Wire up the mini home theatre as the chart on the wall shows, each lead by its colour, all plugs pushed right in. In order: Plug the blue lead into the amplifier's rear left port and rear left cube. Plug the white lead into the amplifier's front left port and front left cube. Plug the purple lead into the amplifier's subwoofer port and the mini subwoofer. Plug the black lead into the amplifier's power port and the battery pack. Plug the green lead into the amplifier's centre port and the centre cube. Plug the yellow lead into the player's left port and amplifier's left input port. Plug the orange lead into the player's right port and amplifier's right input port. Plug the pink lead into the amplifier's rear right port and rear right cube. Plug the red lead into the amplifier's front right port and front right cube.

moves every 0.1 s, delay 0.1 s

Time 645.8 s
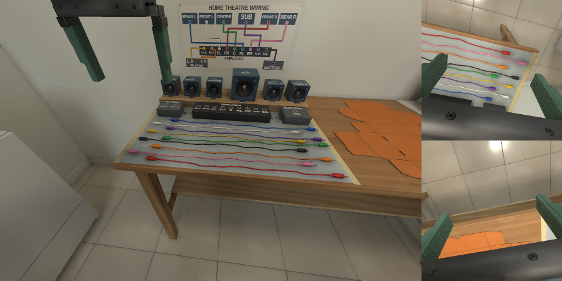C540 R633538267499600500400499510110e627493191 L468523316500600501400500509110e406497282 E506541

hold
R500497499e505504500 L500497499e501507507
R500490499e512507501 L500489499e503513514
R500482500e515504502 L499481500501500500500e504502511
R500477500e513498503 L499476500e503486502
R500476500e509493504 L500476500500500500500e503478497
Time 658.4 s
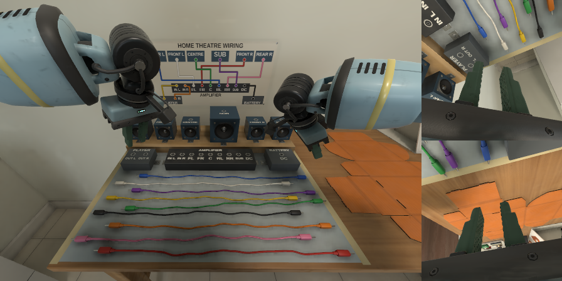C536 R579577337558582500500500600023e602519283 L451562332466593512438488423024e404515283 E500537

R497517500 L494533511505484505500e511508508
R497515500 L495533510506484505500e514503507
R498513500 L496531508506484505500e515506508
R500512500 L497528506505484505500e515511509
R500509500 L497523505505484505500
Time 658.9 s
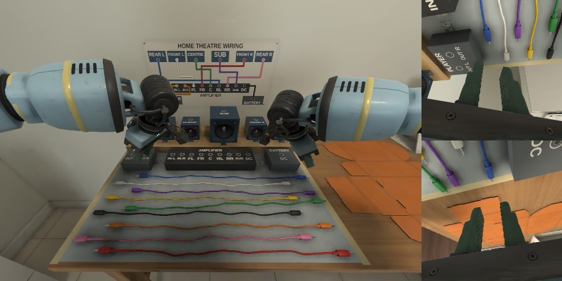C536 R578586337557582500500500600023e601523285 L448581337453588509466492406024e411520288 E500537

R500507500 L499518502505484505500
R499504500500501500500 L500512500505484505500
R500503500 L500507500505485505500
L500503500503491503500
hold
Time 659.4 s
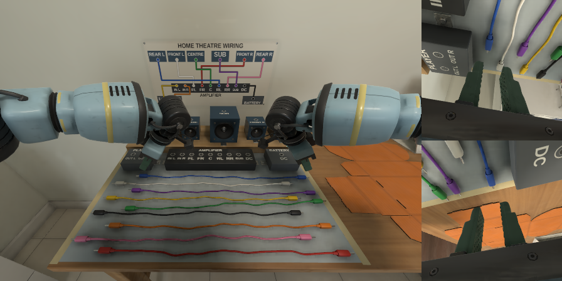C536 R577590337558582499501500600023e600524286 L447589338443582501497499400024e419525292 E500537

hold
hold
hold
R502504500 L496504501
R503509501500499500500 L492509503
R504514502 L490514504
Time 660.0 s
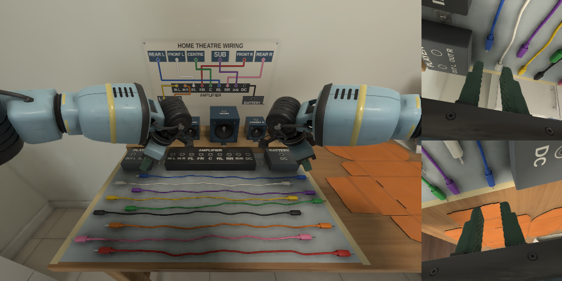C536 R578590337557582499501500600023e600525286 L446590339443582501499500400024e419526292 E500537

R504516502 L490516504
R505520501 L491519503
R504521501 L492521503
R503518501 L494518502
R501513501 L498513501
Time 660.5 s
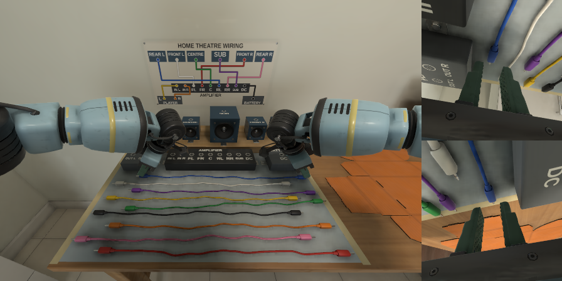C536 R580600338557582500500500600023e601530287 L441600340443582501499500400024e417531293 E500537

R500510500 L500509500
R500507500 L501506500
R500504500 L500504500
L500502500
L500501500
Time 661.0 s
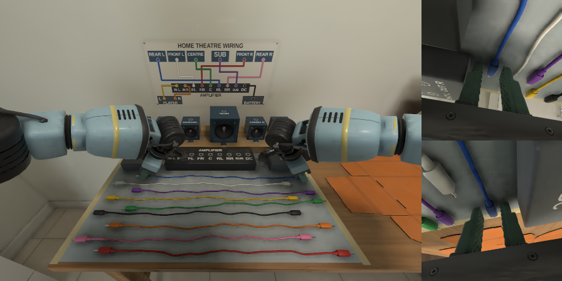C536 R580605338557582500500500600023e601533287 L440605341443582501499500400024e417534293 E500537

R499500500500500500477 L500501500500499500477
hold
R500500500
hold
L500499500
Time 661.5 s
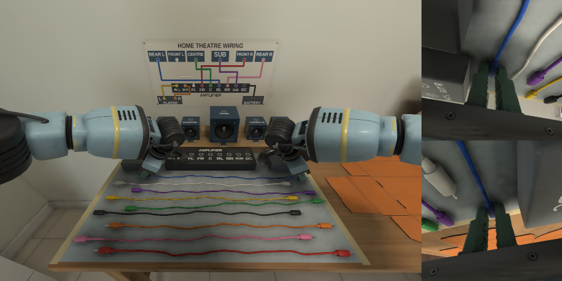C536 R580605338557582500500500600011e601533288 L440605341443582500500500400011e417534293 E500537

R500498500 L500497500
R499495500501500501500 L501495500500500499500
R498491500504503506500 L501492500503497494500
R497487499507507511500e514490491 L501488500506494489500
R494483499508509513500 L501482501508492486500
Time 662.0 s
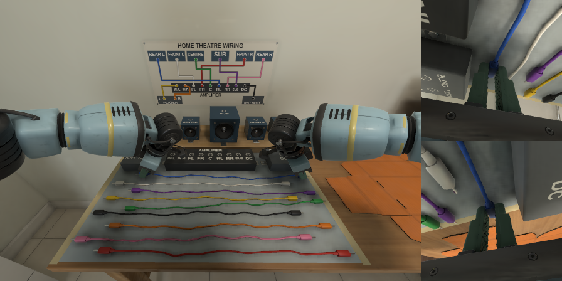C536 R580602338552585501504496600011e603531286 L441602341448585501503503400011e415533292 E500537

R491480499508509513500 L501478501508492486500
R487476499509509513500 L501475502507492486500
R483474499509509514500 L501471504507493486500e480486488
R479474498508508514500 L499468505507493487500
R476476498508508513500 L498467506507492486500
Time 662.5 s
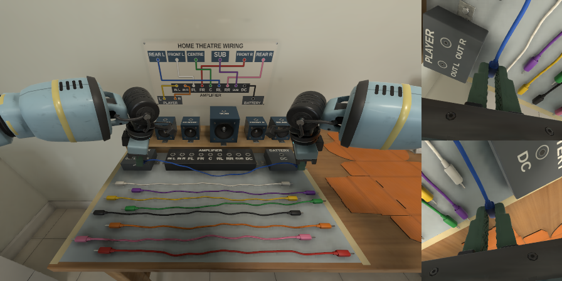C536 R573590337530595509523483596011e611526280 L441589342471595509519515403011e402527286 E500537

R472480498509509513500 L495469508507492486500
R470484498509509513500 L491471511507492486500
R468487497508508513500 L487473514508492487500
R467488497508508514500 L484476516508492487500
R466490497509509514500e501497498 L482479517507493486500
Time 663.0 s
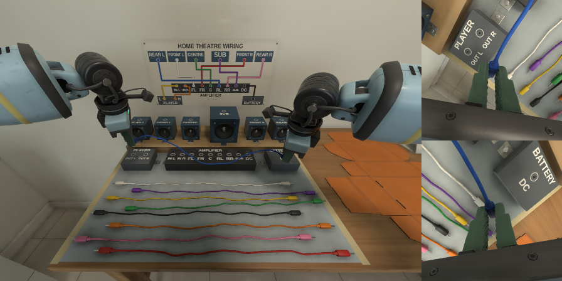C536 R556580336508597522543477587011e614524277 L437573348495598520539521410011e391523279 E500537

R466492497509509513500 L480482518507493486500
R465493497508508513500 L478484519508492486500
R465495498508508513500 L477485520508492486500
R465497499509508513500 L477488521507492487500e488504489
R465499501509508514500 L478489522508492487500
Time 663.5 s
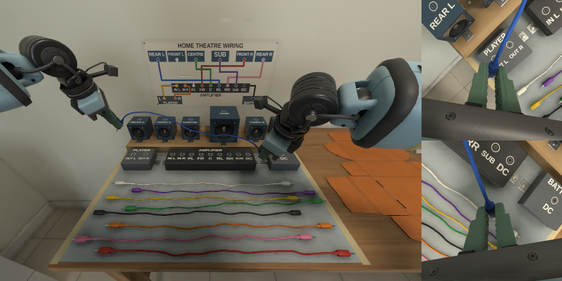C536 R537576334489592538563477574011e613523278 L425563358517592535557520420011e382526272 E500537

R465502504509509514500 L481492525508492486500
R466504507509509513500e486506511 L484497528508493486500
R469508512509508513500e486508511 L489503530508493486500
R473512515509508513500 L495508529508492486500
R479514516509509513500 L502511525507492486500
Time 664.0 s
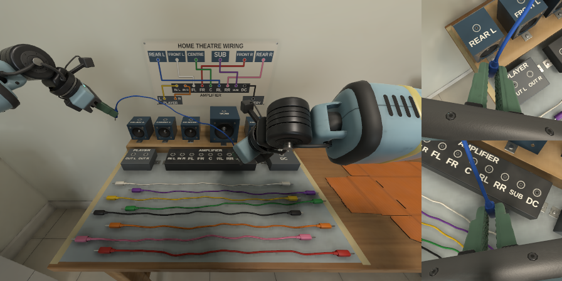C536 R519579338475579556579484559011e607527283 L417561373533579551572514432011e380531271 E500537

R485514516509509513500 L505512521507492486500
R490512513509509513500 L506511516508492487500
R494509510509508513500 L506509510508492487500
R496506507507507511500 L504505506506494489500
R498504505505505508500 L503503504504496492500
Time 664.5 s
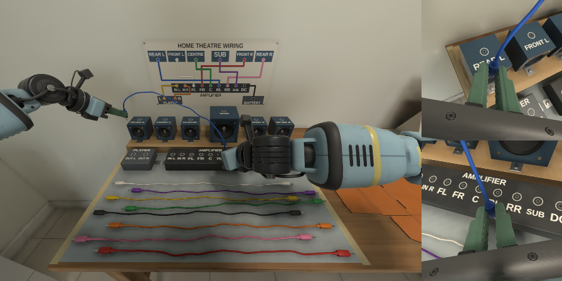C536 R512585345467562572590497544011e604540286 L419567382542562566583503445011e378540271 E500537

L502502502502498496500
L500501500501499499500
hold
hold
hold
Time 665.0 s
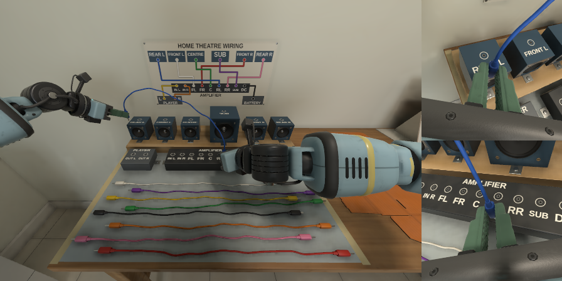C536 R511586346467558575591500541011e605544287 L419568383543557570585500447011e377542270 E500537

hold
R498501511501500500500 L505501511
R495501522501500501500e491500505 L508501522501500499500
R494503526501500501500e488500506 L509503527
R495503524501500501500e490502505 L507504525501500499500
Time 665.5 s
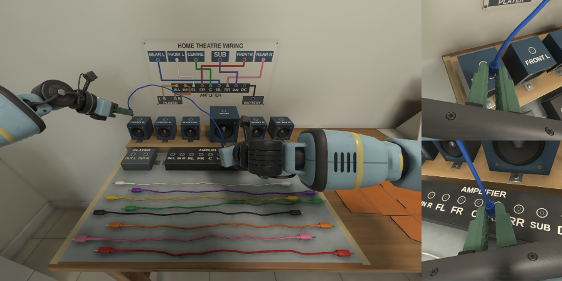C536 R510586352466557575591501541011e602544288 L422568389544557570585500447011e381543274 E500537

R497504516 L506505516
R499507507 L503508507
R499507502 L500507503
R500508501 L500509501
R500505500 L500506500
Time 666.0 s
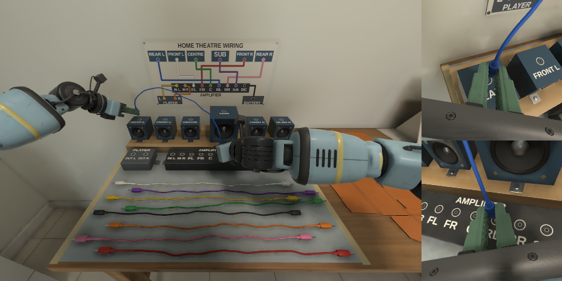C536 R508589358466556575591501541011e599546289 L424571395544556570585499447011e388545280 E500537

hold
hold
hold
hold
hold
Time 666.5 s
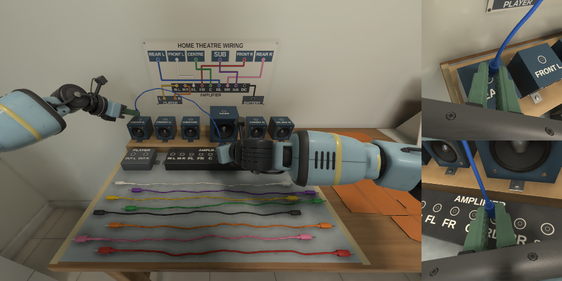C536 R508590358466556575591501541011e599547289 L424572395544556570585499447011e388546280 E500537

R500502500 L500502500
R500504501 L500504500
R500506501 L500505500
R500507500 L500506500
R500512500 L500511501
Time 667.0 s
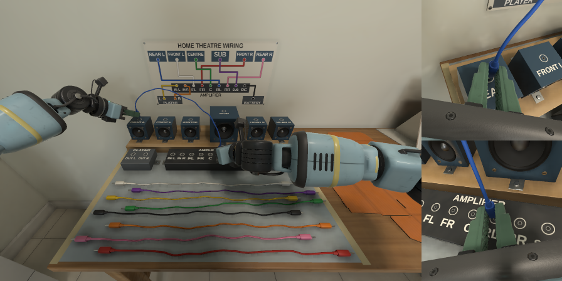C536 R508592358466556576591501541011e599548290 L424574395544556571585500447011e388546280 E500537

R500516500 L500517501
R500519500e499507500 L500520501
R500521500 L500521501
R500518501 L500521501
R500516500 L500516500
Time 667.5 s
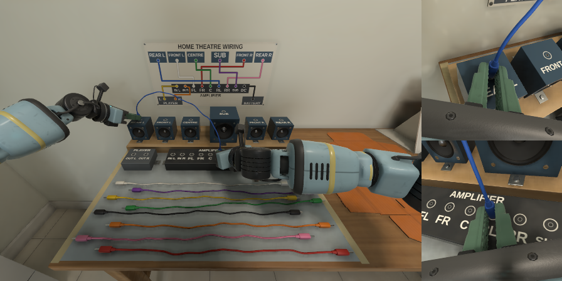C536 R508595359465553577591501541011e599551290 L423577396545553572585500447011e388550281 E500537

R500510500 L500510501
R500504500 L500504501
R500501500 L500501500
R500500500498500499500 L500500500
hold
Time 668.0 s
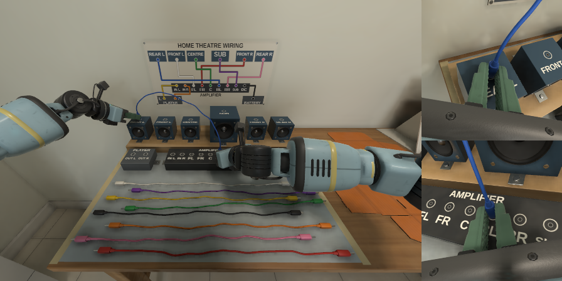C536 R508594358466555576591501541011e599550289 L424577395544555571585500447011e388548280 E500537

hold
hold
hold
R500500500500500500510 L500500500500500500510
R500500500500500500504 L500500500500500500504
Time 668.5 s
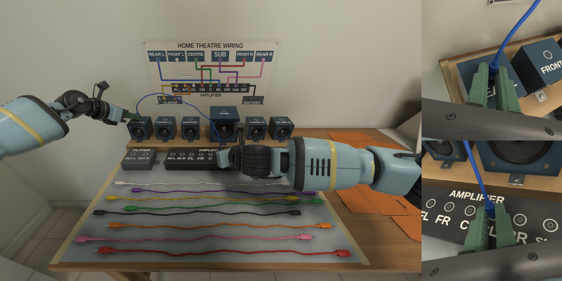C536 R508594358466556576591501541011e599550289 L424577395544556570585500447012e388548280 E500537

hold
hold
R500500500500500500504 L500501500500500500504
hold
hold
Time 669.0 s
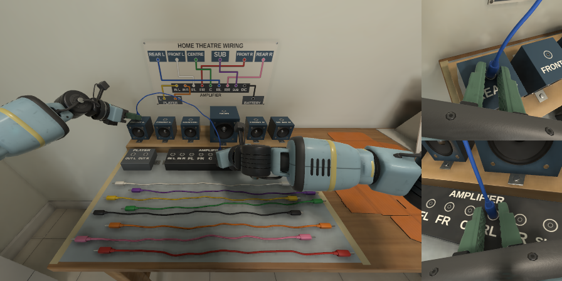C536 R508594358466556576591501541019e599550289 L424577395544556570585500447019e388548280 E500537

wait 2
R501499499 L499499499
R502498497 L498497497
R503496494 L496495493
R504494492499500499500 L494493490499500501500
R506492489496496494500 L493490486496503506500
R507490486493493489504e504470498 L492489483494507512504
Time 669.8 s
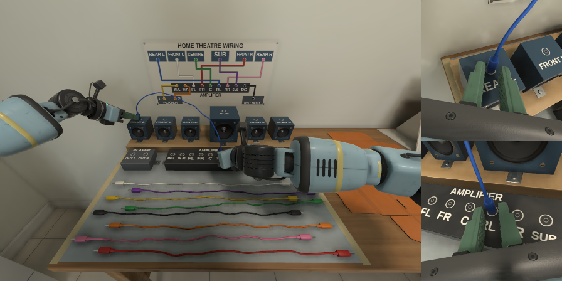C536 R510593356466556575591500541019e601549289 L422575392544556570585500447019e385547278 E500537

R511488483491491487500e504464496 L490488478493508514500e495478496
R513487480490491486500 L489487474492508514500
R516487479490491486500 L489487470492508515500
R518489478490491486500 L490489469491508515500
R521489479491491486500 L492491468491508515500
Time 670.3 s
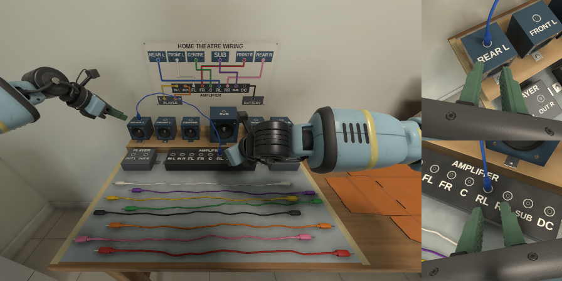C536 R517587346471575560582487556023e604532286 L417568380536575556575512435023e382537274 E500537

R523490480491491486500 L495494467492508515500
R525493481490491486500 L498500466492508514500
R527495483490491486500 L500505467492508514500
R528498487491491486500e504488493 L503510468491508515500
R530500490491492486500 L506513470491508515500
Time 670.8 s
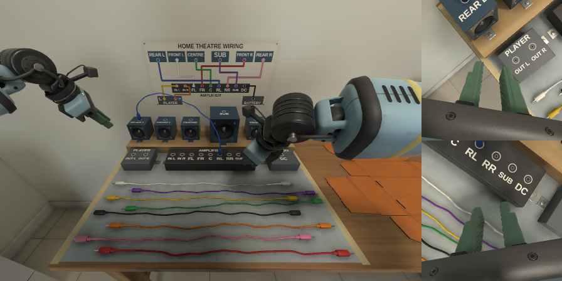C536 R530582335485590542566478572023e609523281 L414567362520590539560520422023e378530269 E500537

R531502492491492486500 L507516472492508514500e501492499
R531504495490491486500 L508518473492508514500e502493500
R531505497490491486500 L509520474491508514500
R530507498491491486500 L510521476491508515500
R529510498491491486500 L509522477492508515500
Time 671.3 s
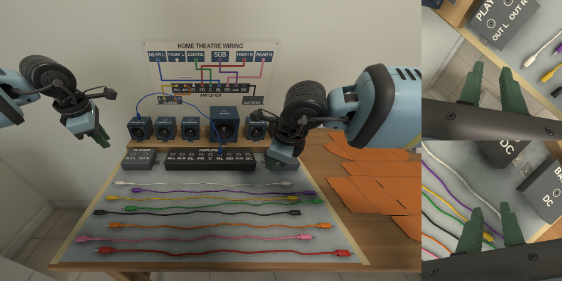C536 R547583332504597524546477586023e610520278 L418575346498598522541521411023e378527268 E500537

R528513498491491486500 L509524478492508514500
R524517499491492485500 L507526481492507514500
R519519500491492485500 L507526485492507514500
R513518500491491486500 L505524489492508514500
R508517500491491486500e480501512 L503522492492508514500
